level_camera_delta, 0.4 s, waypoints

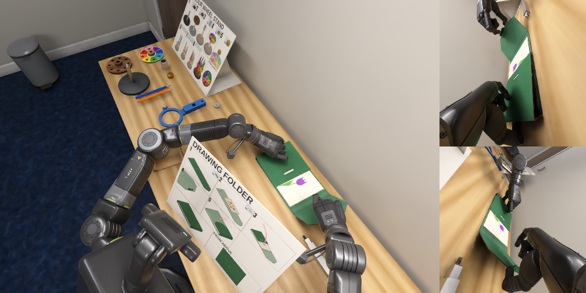R 313 808 273, 39 87 30, -26 -21 94, 29, tips 16 17 106, 16 78 108, 6 43 74, -10 40 66, -21 39 60. L 206 878 541, 46 84 27, -75 21 63, 30, tips 16 -16 107, 16 -78 107, 6 -44 75, -10 -40 66, -21 -39 60. Base. Camera 885, -2 84 55, 100 2 0

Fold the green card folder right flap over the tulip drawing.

R481467539533500509499t502500500i500499500m500500500r500500500l500500500 L501509499501500502498t500499499i501501502m500500500r500500500l500500500 B500500500
